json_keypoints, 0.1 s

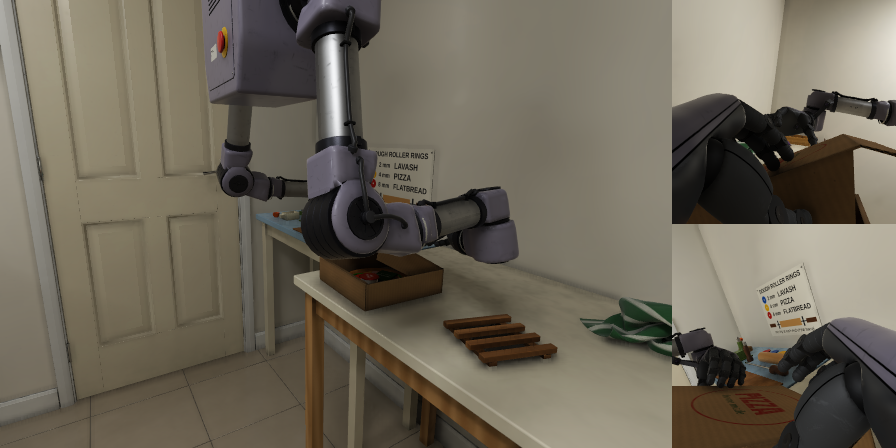R 319 -103 159, -33 83 -45, 81 50 31, 79, tips 15 -1 125, 25 94 126, 5 94 125, -15 94 121, -38 93 107. L 281 121 133, -42 -79 -45, -53 62 -58, 45, tips 15 -17 124, 23 -77 125, 5 -77 125, -14 -78 122, -34 -77 110. Base. Camera -250 -736 370, 48 85 -22, 87 -49 2
{"right": {"points": [359.1, -201.8, 213.1, 278.9, -127.4, 143.1, 359.3, -77.9, 174.1], "thumb": [14.7, -0.5, 124.6], "index": [24.8, 93.6, 125.7], "middle": [5.0, 94.1, 125.3], "ring": [-15.0, 94.0, 121.3], "little": [-37.8, 93.4, 107.4]}, "left": {"points": [331.5, 215.8, 187.2, 263.5, 141.4, 114.5, 298.3, 101.2, 152.2], "thumb": [14.7, -16.7, 124.4], "index": [23.2, -76.8, 125.1], "middle": [5.0, -76.9, 125.0], "ring": [-13.5, -77.7, 121.7], "little": [-34.4, -77.1, 109.5]}, "base": [0.0, 0.0, 0.000]}

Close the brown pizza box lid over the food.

{"right": {"points": [370.5, -196.1, 209.7, 291.1, -116.9, 144.2, 379.4, -75.5, 162.5], "thumb": [14.8, -1.2, 124.6], "index": [24.7, 93.8, 125.7], "middle": [5.0, 93.5, 125.2], "ring": [-14.9, 94.2, 121.3], "little": [-37.4, 93.7, 107.6]}, "left": {"points": [331.2, 216.0, 186.9, 263.1, 141.6, 114.1, 298.0, 101.3, 151.9], "thumb": [14.7, -17.0, 124.1], "index": [23.2, -76.1, 125.3], "middle": [5.0, -77.0, 125.0], "ring": [-13.5, -75.7, 121.7], "little": [-34.1, -77.3, 109.5]}}
